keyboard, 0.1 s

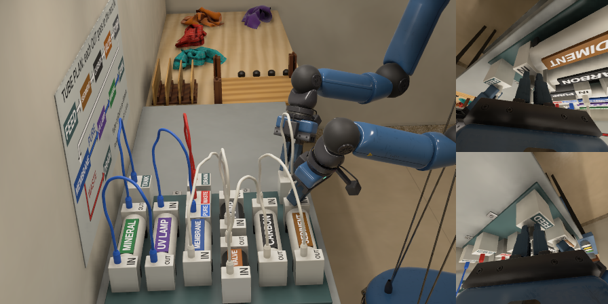R 131 755 1295, -22 87 -44, 88 -1 -47, 12. L 139 755 1162, -35 87 34, -69 1 -73, 13. Base. Camera 848, -1 48 88, 100 3 0

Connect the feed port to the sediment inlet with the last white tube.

R> z17 L> z16
